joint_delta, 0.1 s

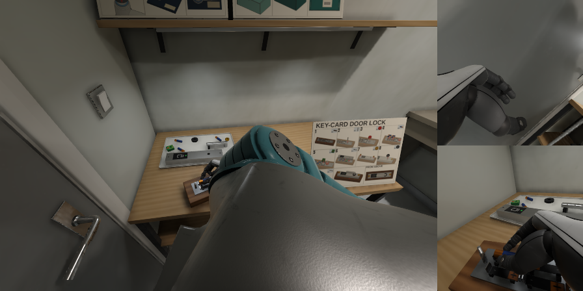R joints -52 8 45 124 87 -32 9, 234 -434 883, 61 50 -62, 63 -77 0, 3, tips 16 34 124, 16 58 126, 7 44 65. L joints -42 -1 36 85 123 -81 -48, 117 267 790, 34 -92 -18, -94 -35 -1, 38, tips 15 -20 124, 21 -74 125, 4 -74 125. Torso joints 332. Base. Head -76 40. Camera 81 -82 1397, 19 -74 -65, -97 -25 0

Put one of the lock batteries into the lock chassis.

R506499494490504501486497t501505499i500495499m500500500 L500500500500500500500501t500501500i500500500m500500500 B500500500
